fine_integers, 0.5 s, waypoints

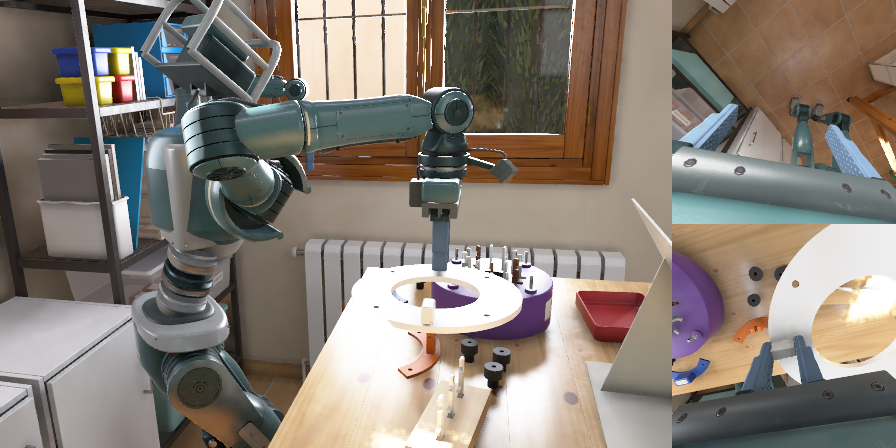R 193 -552 188, -2 -1 -100, -68 -74 2, 27. L 385 325 186, 0 0 -100, 0 -100 0, 110. Base. Camera -310 -1176 465, 46 85 -27, 88 -48 -3
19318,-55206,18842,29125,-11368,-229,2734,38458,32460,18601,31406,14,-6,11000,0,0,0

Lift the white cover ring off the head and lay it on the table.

8079,-62809,15988,29121,-11164,-187,22,38442,32452,18618,31416,17,0,11000,-14,-4,-2
